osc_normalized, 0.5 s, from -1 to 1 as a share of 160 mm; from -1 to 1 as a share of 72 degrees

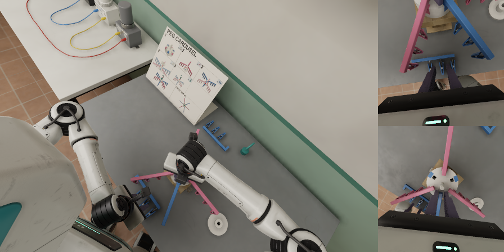R 383 -153 137, 0 0 -100, 8 -100 0, 19. L 257 -57 59, 26 -12 -96, -44 -90 0, 33. Base. Camera 209 -156 832, 50 8 -86, 40 -90 14

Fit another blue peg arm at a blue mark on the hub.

[0.015, -0.022, 0.297, 0.113, -0.016, 0.049, 0.61, 0.000, 0.000, 0.000, 0.000, 0.000, 0.000, 0.48, 0.000, 0.000, 0.000]
